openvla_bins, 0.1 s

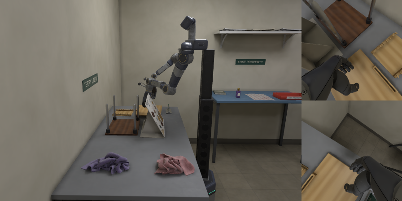R -1 -39 2518, -14 88 -46, 3 46 89, 46, tips 15 16 125, 21 77 126, 4 78 126, -12 79 121, -27 80 109. L -59 31 2248, -7 62 78, 24 -75 62, 46, tips 15 -16 124, 21 -78 126, 4 -77 125, -12 -78 122, -28 -80 109. Base. Camera 1508, 0 -97 -24

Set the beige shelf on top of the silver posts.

125 134 132 131 126 131 123 128 128 128 128 128 128 128 128 128 128 128 128 128 128 128 132 131 130 130 125 125 123 128 128 128 128 128 128 128 128 128 128 128 128 128 128 128 128 128 128
